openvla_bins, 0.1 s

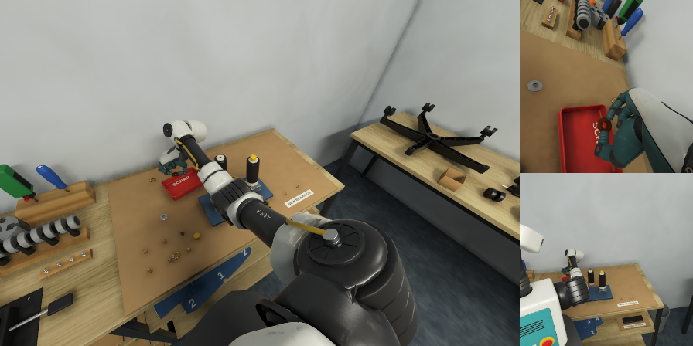R -344 7 755, -6 71 70, -99 2 -11, 11, tips 18 28 107, 18 64 108, 7 46 63, -10 43 56, -22 42 51. Base. Head -51 42. Camera 648, 6 -70 -71

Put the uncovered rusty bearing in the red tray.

127 131 131 128 128 129 0 128 128 128 128 128 128 128 128 128 128 128 128 128 128 128 128 128 128 128 128
